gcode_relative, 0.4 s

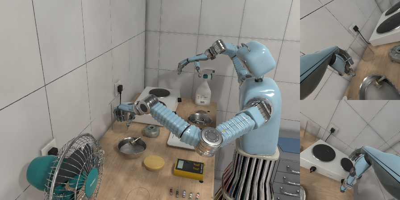R 430 -240 284, 0 0 -100, 98 -18 0, 108, tips 16 23 126, 25 155 127, 7 155 127, -11 156 122, -28 156 103. L 685 245 156, 16 0 -99, -79 60 -13, 30, tips 16 -67 128, 25 -113 128, 6 -114 127, -12 -114 123, -28 -117 107. Camera 302 1307 777, 22 -89 -41, -97 -25 3

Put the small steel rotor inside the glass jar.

T1 G91 G1 X0.0 Y0.4 Z0.0
T2 G91 G1 X-27.7 Y-1.1 Z-37.9 A-12.8 B3.9 C-0.5 S40.8
T2 M100 (thumb) -0.4 3.5 -0.1
